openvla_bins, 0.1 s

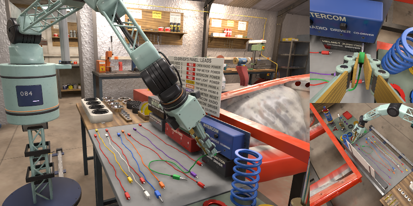R 194 166 785, 54 72 44, 42 22 -88, 13. Camera 483, 1 -97 -23

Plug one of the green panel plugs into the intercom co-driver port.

128 128 128 128 128 128 0
